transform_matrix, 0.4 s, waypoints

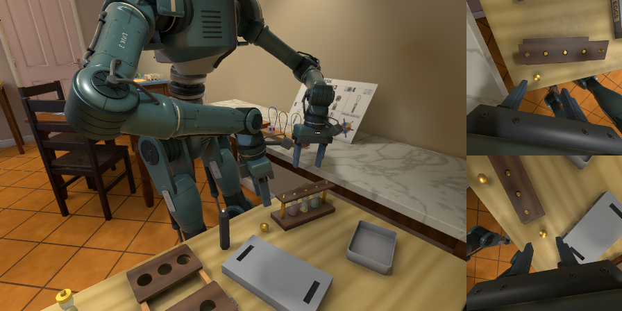R 332 -155 116, 19 12 -98, 70 -71 5, 46. L 388 55 136, -5 -8 -100, -75 -66 9, 66. Base. Camera 550 -672 483, -46 79 -41, 86 51 -1
right matrix: 0.684 0.704 0.189 0.332 0.696 -0.708 0.116 -0.155 0.216 0.052 -0.975 0.116; gripper: 0.046
left matrix: 0.665 -0.745 -0.051 0.388 -0.746 -0.660 -0.082 0.055 0.027 0.092 -0.995 0.136; gripper: 0.066
base: 0.000 0.000 0.000

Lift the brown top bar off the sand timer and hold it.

right matrix: 0.758 0.578 0.302 0.329 0.546 -0.816 0.190 -0.157 0.356 0.021 -0.934 0.132
left matrix: 0.009 -0.985 -0.172 0.401 -0.965 0.037 -0.262 0.009 0.264 0.168 -0.950 0.145
